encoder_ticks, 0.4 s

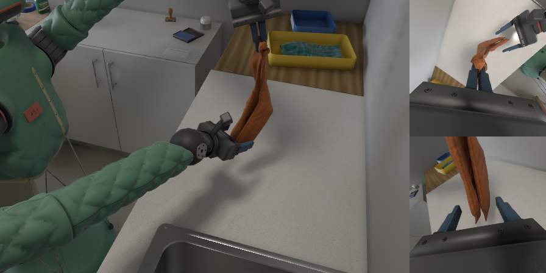R joints 122 53 -121 117 -91 13 -158, 795 -115 156, 54 74 -41, 78 -62 -9, 79. L joints 129 15 -102 75 113 -93 -23, 831 -56 402, 25 4 -97, -95 -16 -26, 5. Torso joints 537. Base. Camera 791 -896 840, -8 74 -66, 99 12 2
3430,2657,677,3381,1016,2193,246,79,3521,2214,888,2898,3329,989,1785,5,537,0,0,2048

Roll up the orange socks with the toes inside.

3430,2656,675,3380,1015,2190,246,0,3521,2214,889,2898,3329,989,1783,4,538,0,0,2048
